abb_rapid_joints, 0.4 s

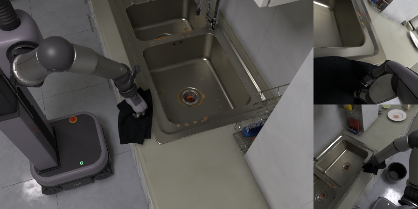R joints 154 32 -2 128 -95 -44 126, 400 -283 868, -9 17 -98, 46 -87 -19, 4, tips 13 24 105, 17 40 105, 7 41 105, -11 38 102. Torso joints 720. Camera 288 -875 1869, 16 51 -85, 95 -30 0
MoveAbsJ [154.0,32.1,-2.2,128.2,-94.9,-43.8,126.1], vmax, fine, tool0;
g_MoveTo 4.2;
Set_thumb [12.6,23.5,105.0];
Set_index [17.3,40.0,104.7];
Set_middle [6.6,40.6,105.1];
Set_ring [-10.6,38.0,102.3];
Set_torso [720.3];

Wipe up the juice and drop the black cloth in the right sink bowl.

MoveAbsJ [149.2,23.1,11.6,131.8,-88.9,-47.2,137.8], vmax, fine, tool0;
g_MoveTo 0.0;
Set_thumb [16.8,58.6,89.6];
Set_index [15.7,22.7,95.4];
Set_middle [3.7,31.7,100.3];
Set_ring [-10.5,38.5,102.2];
